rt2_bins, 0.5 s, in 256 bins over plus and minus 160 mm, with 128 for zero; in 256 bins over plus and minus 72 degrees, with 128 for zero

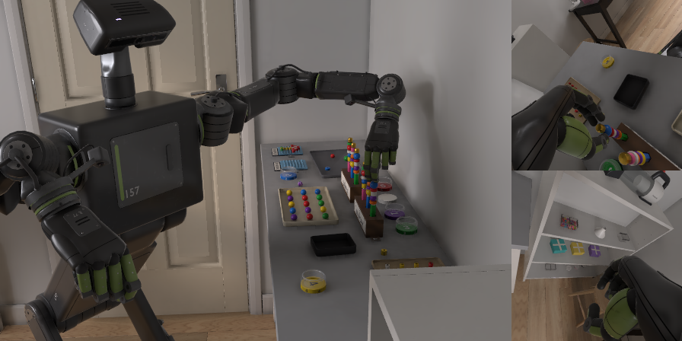R 390 -284 239, 0 1 -100, 99 16 0, 13, tips 17 27 106, 18 67 107, 7 44 74, -10 40 66, -21 39 60. L 288 537 161, -1 0 -100, -36 93 1, 19, tips 15 -30 124, 23 -63 125, 6 -64 125, -10 -41 63, -21 -39 57. Base. Camera 1014 -620 660, -66 67 -34, 72 69 -4

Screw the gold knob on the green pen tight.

0 127 128 128 128 128 128 220 128 128 128 128 128 128 128 128 128 128 128 128 128 128 128 127 129 128 128 127 215 205 128 128 128 128 128 128 128 128 128 128 128 130 129 128 129 128 128 128
